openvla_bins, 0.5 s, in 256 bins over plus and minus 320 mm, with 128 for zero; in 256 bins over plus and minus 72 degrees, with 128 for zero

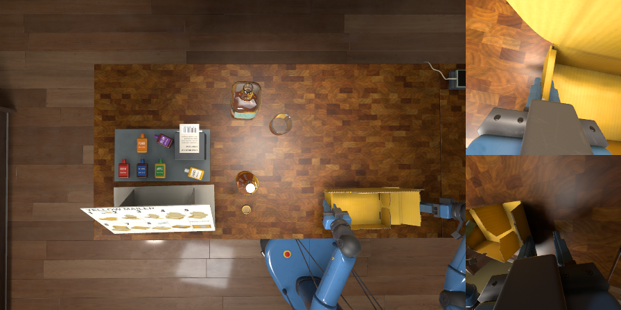R 759 209 1129, -47 3 88, 88 -2 47, 40. L 393 202 1151, -3 -49 87, 100 -4 1, 13. Base. Camera 1175, 1 -2 -100

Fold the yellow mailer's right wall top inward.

121 128 142 130 171 127 109 128 128 128 128 128 128 22 128 128 128
